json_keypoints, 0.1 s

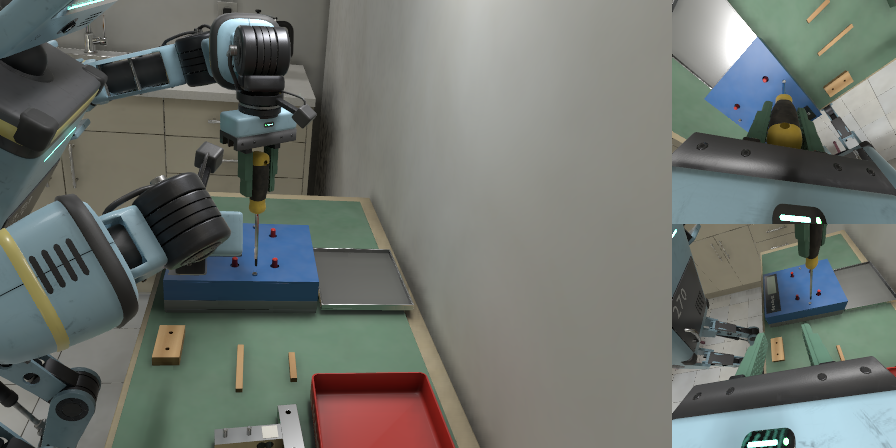R 409 -262 1037, 0 83 -56, 100 0 1, 48. L 487 -81 1045, 1 0 -100, -82 -57 0, 33. Base. Camera 463 -920 1393, 17 89 -43, 99 -14 9
{"right": {"points": [408.5, -361.5, 1104.0, 374.8, -262.0, 1036.7, 443.2, -261.8, 1037.5]}, "left": {"points": [485.8, -80.8, 1165.1, 464.8, -96.1, 1045.0, 508.2, -65.9, 1045.2]}, "base": [0.0, 0.0, 0.000]}

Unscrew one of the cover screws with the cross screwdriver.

{"right": {"points": [408.4, -361.5, 1104.0, 374.7, -262.0, 1036.7, 443.1, -261.8, 1037.5]}, "left": {"points": [486.9, -81.0, 1160.1, 478.3, -86.9, 1040.1, 495.0, -75.2, 1040.1]}, "base": [-0.2, 0.1, 0.000]}
